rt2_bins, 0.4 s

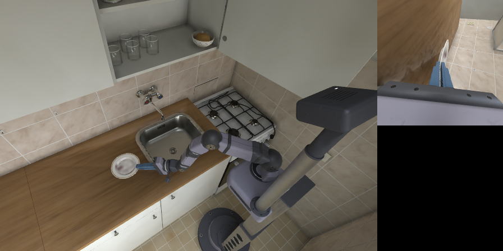R 517 484 1000, 62 71 -33, 21 26 94, 4. Camera -98 654 2131, 49 -41 -77, -57 -82 7

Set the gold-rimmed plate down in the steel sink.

0 146 62 128 111 134 137 254
